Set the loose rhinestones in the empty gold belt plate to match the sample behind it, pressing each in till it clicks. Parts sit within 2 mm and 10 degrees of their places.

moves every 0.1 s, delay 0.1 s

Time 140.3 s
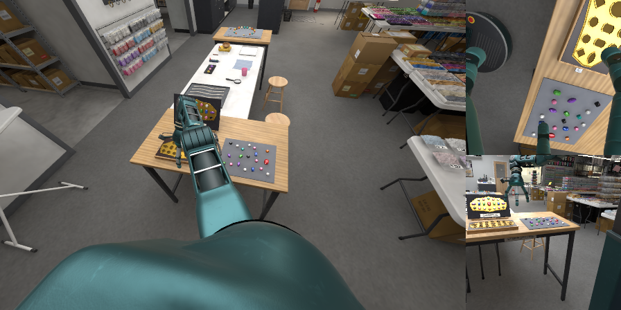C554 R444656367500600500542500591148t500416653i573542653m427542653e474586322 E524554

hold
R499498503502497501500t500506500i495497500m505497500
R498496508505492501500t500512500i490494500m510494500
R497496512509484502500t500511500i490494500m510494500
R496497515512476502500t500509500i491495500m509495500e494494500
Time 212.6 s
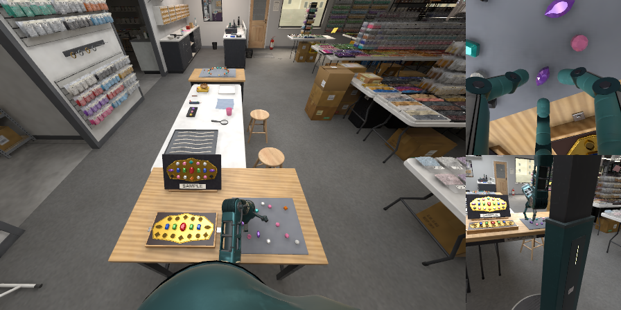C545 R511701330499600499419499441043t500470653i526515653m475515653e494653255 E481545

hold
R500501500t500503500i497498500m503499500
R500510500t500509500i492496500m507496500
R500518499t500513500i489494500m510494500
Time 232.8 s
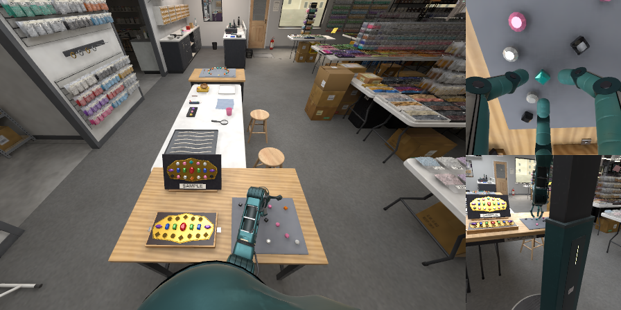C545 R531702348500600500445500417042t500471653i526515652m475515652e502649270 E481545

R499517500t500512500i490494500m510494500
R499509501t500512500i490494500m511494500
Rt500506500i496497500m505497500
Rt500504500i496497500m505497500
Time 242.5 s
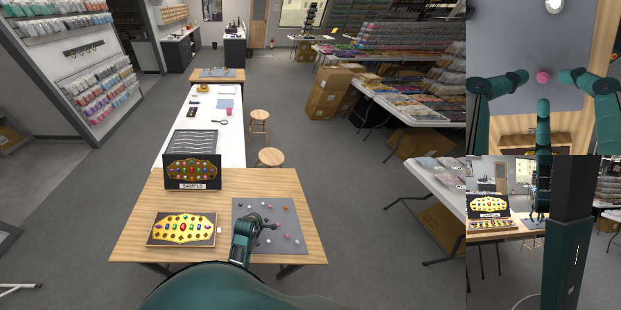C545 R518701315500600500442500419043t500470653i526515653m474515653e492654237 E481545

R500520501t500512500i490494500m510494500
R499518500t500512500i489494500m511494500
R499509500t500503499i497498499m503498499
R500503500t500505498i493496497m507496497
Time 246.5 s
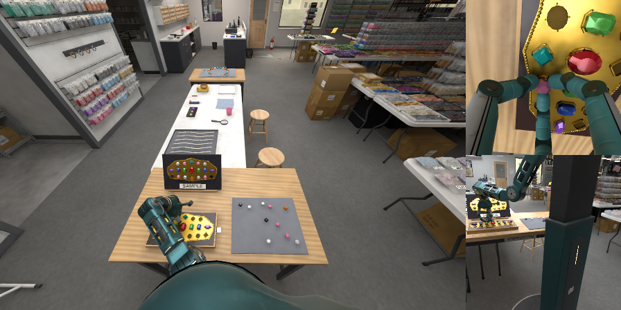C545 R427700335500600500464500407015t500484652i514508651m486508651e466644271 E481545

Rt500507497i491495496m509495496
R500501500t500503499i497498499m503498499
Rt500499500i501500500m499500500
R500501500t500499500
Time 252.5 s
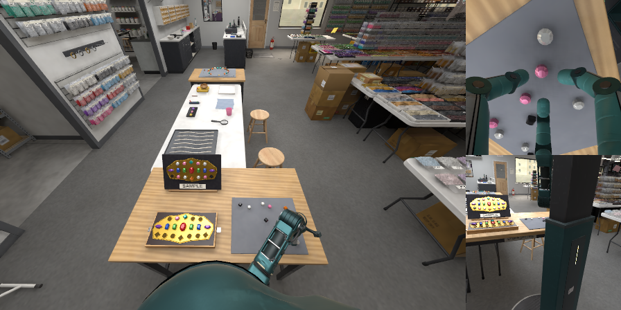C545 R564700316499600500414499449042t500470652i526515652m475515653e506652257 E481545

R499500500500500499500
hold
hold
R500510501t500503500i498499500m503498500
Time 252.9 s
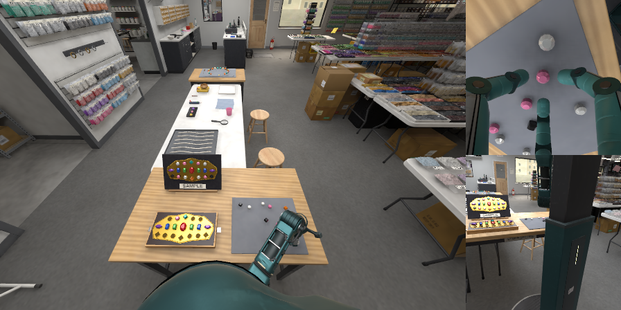C545 R565701316500600500414500450042t500470652i526515652m475515653e506652257 E481545

R500519501t500508500i493496500m508496500
R500518500t500512500i490494500m511494500
R500509500t500512500i490494500m511494500
R500503500t500502499i497498499m503498499
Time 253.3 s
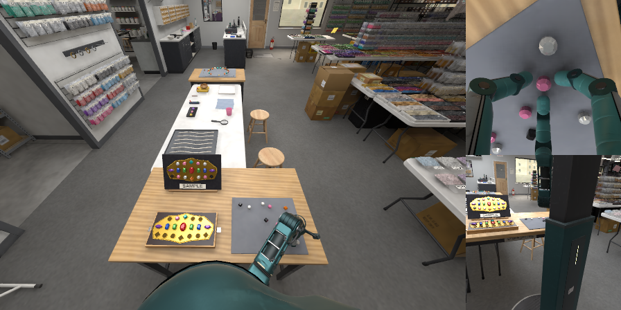C545 R565706316500600500414500449028t500478653i520512653m481511653e506652257 E481545

Rt500506497i492496496m508495496
Rt500509496i488493494m512493494
Rt500511496i487492494m514492493
R499498500
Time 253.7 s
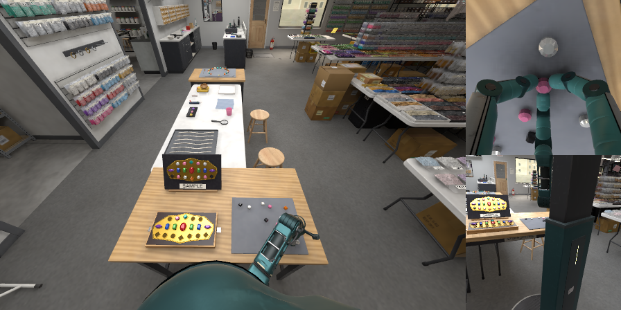C545 R565707316500600500414500450015t500484651i514508651m487508652e506652257 E481545

R496491500500499500500
R490483502i488493493
R475477504500496500500
R459475507500494500500
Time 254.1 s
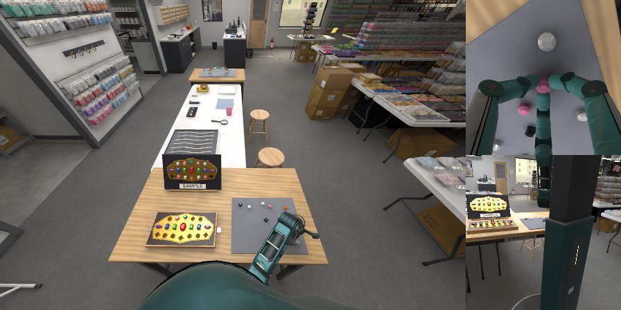C545 R562703316500600500414500448015t500484652i514508651m487508652e504652256 E481545

R447477508500492500500
R441482509500492501500
R439487510500491501500
R438490510499491501500
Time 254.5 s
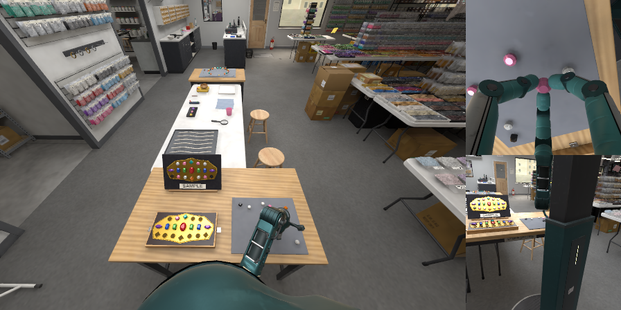C545 R543694319501600500420501440015t500484652i514508651m487508652e499653252 E481545

R438492510499491501500
R438494510500491501500
R437495511500491501500
R437496510500491501500
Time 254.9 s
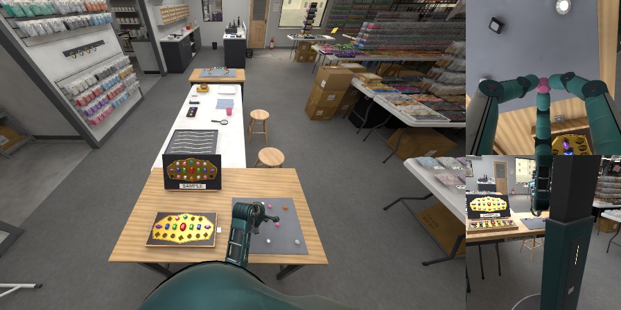C545 R514690324501600500429501429015t500484652i514508651m487508652e494654249 E481545

R437497511500491501500
R437498511500491501500
R437499511500491501500
R437501510500491501500
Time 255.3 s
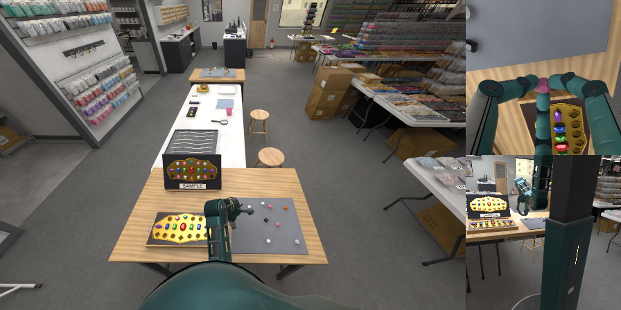C545 R491689328501600500438501422015t500484652i514508651m487508652e492653253 E481545

R437502510499491501500
R437503510499490501500
R440505510500491501500
R445507509500492501500
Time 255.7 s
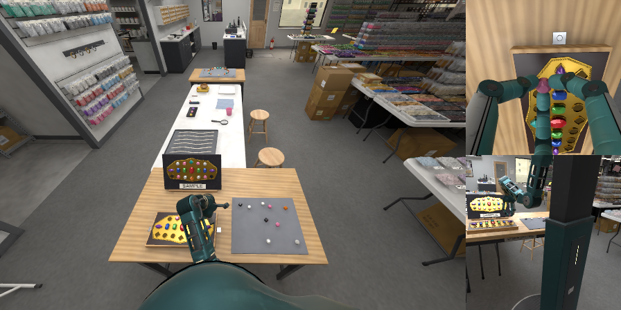C545 R462690332501600500450500413015t500484652i514508651m487508652e482651263 E481545

R458508507500494501500
R473509504500496501500
R488506502
hold
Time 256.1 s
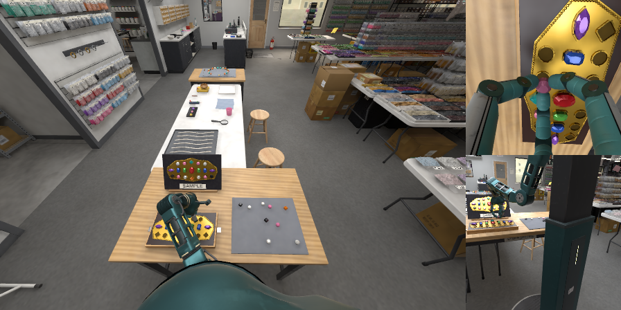C545 R447693335501600500457500410015t500484652i514508651m487508652e477649266 E481545

R501500500
hold
hold
hold
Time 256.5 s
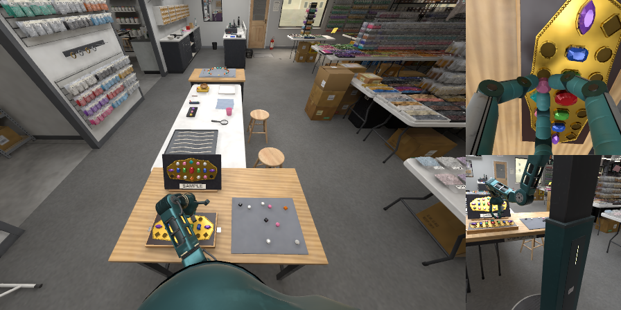C545 R446694335500600500457500410015t500484652i514508651m487508652e476649267 E481545

R500509500500501501500
R500516500500503500500
R500515499500503500500
R499509500
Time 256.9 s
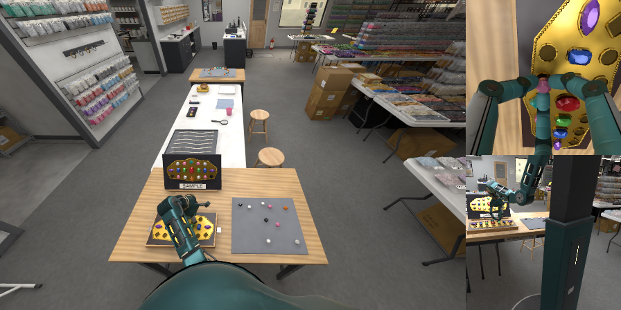C545 R446698335500600500455500411015t500484652i514508651m487508652e477649266 E481545

hold
hold
hold
R501500500t500505498i494497498m506496497
R500501500t500499500i499500500m501500500
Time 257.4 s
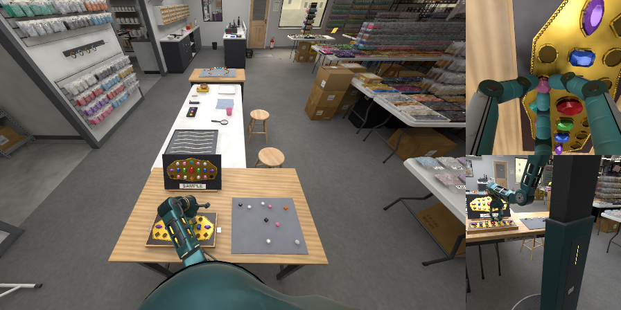C545 R446700335500600500454500411015t500484652i514508651m487508652e477649266 E481545

R500501500i501500500m499500500
R500501500t500499500i501501500m499501500
Rt500498499i502501499m498501499
R500500500
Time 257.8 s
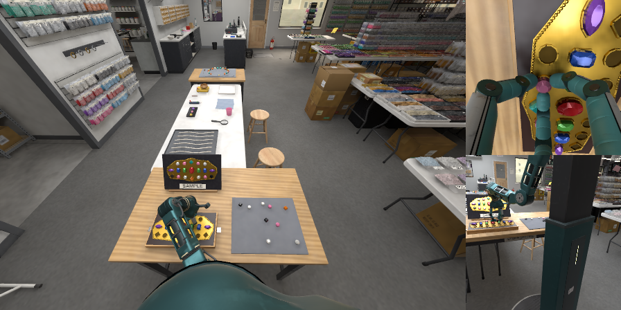C545 R446700335500600500454500411019t500482652i516509652m485509652e477649266 E481545

R500498500t500498500
R500495500i501500501m498501501
R500489500t500498501m498501501
R500485500i501501501m498501501
R500489500
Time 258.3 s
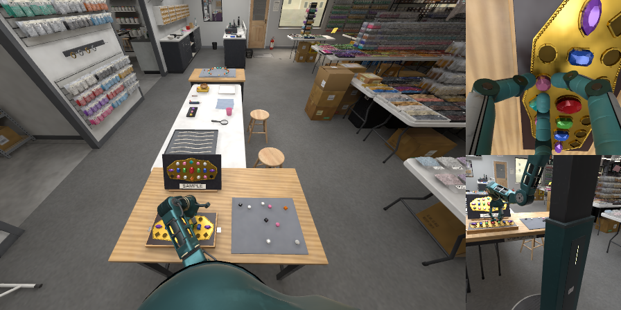C545 R446697335500600500454500411024t500480652i518510652m483510652e476649266 E481545

Rm499501500
R500499500
hold
R500500500t500502500i498499500m502499500
Rt500505500i496498500m504498500
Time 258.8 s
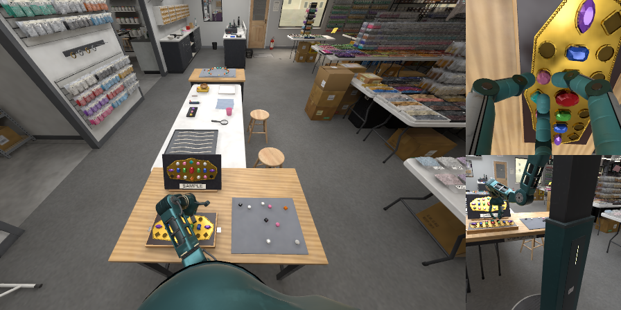C545 R446695335500600500454500411025t500479652i518510652m482511652e476649267 E481545

R500501500
R501502500t500505500i496498500m504498500
Rt500505500i496498500m504498500
R500502500t500505500i496498500m504498500
